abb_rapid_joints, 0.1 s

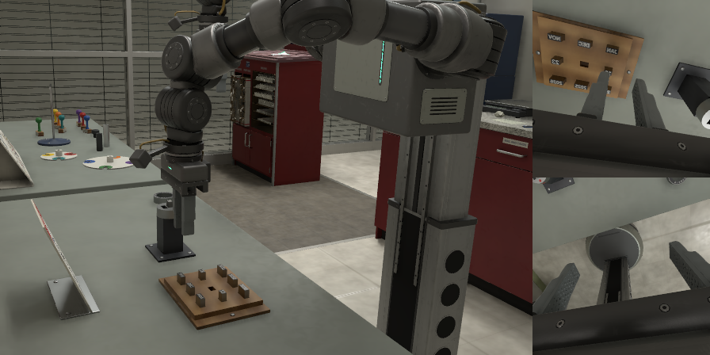R joints 134 24 -114 123 -64 31 -173, 426 -167 331, 0 0 -100, 0 -100 0, 110. L joints 102 12 -124 81 -61 16 -17, 590 153 118, 0 0 -100, 7 -100 0, 30. Torso joints 834. Base. Camera 860 1058 464, -41 -87 -26, -91 42 4
T_ROB_R: MoveAbsJ [133.8,24.3,-114.1,123.1,-64.2,30.6,-172.5], vmax, fine, tool0;
T_ROB_R: g_MoveTo 110.0;
T_ROB_L: MoveAbsJ [101.9,12.1,-123.5,80.6,-61.0,16.5,-16.9], vmax, fine, tool0;
T_ROB_L: g_MoveTo 29.8;
Set_torso [834.0];
Set_base [0.0,0.0,0.0];

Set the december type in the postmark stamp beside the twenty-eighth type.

T_ROB_R: MoveAbsJ [133.8,24.2,-114.2,123.0,-64.2,30.6,-172.7], vmax, fine, tool0;
T_ROB_L: MoveAbsJ [99.7,16.6,-125.9,79.7,-58.8,15.0,-21.9], vmax, fine, tool0;
